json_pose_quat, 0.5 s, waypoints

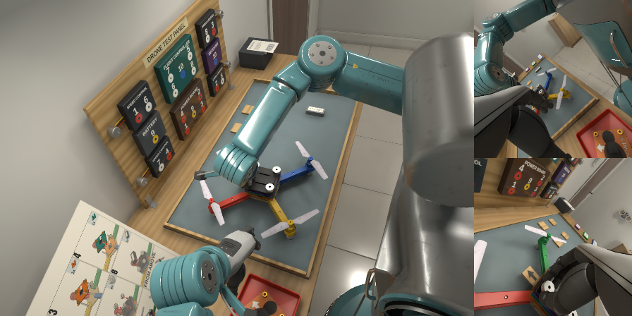R 517 -49 99, 0 0 -100, 24 -97 0, 13, tips 16 32 124, 24 60 125, 6 60 125. L 395 195 182, 0 0 -100, -8 100 0, 96, tips 15 12 123, 21 -104 125, 4 -106 125. Base. Camera 234 378 778, 38 -54 -75, -88 -47 -11
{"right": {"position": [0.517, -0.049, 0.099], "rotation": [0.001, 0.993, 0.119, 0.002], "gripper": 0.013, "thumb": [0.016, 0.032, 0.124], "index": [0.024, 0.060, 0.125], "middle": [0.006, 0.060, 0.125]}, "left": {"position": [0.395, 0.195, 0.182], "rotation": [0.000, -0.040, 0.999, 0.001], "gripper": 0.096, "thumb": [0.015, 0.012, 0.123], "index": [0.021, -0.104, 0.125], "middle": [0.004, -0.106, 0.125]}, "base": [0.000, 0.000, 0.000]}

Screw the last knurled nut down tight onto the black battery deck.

{"right": {"position": [0.515, -0.050, 0.103], "rotation": [0.001, 0.904, 0.428, 0.001], "gripper": 0.021, "thumb": [0.016, 0.026, 0.124], "index": [0.024, 0.065, 0.125], "middle": [0.006, 0.065, 0.125]}, "left": {"position": [0.395, 0.194, 0.182], "index": [0.021, -0.105, 0.124], "middle": [0.004, -0.105, 0.125]}}
